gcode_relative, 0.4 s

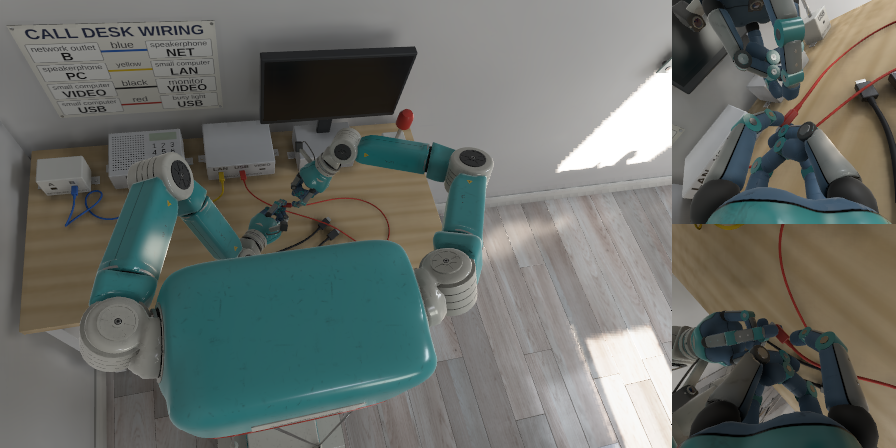R 419 -90 110, -13 53 -84, -28 -83 -48, 0, tips 0 13 106, 18 0 123, 0 -16 78, -17 0 123. L 409 -56 85, 74 -64 -23, -62 -77 14, 0, tips 0 -13 105, 9 0 123, 0 15 78, -8 0 122. Base. Camera -165 91 1196, 40 -22 -89, -21 -97 15

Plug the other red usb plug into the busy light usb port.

T1 G91 G1 X-0.2 Y2.3 Z-5.2 A2.0 B0.0 C0.5 S0.0
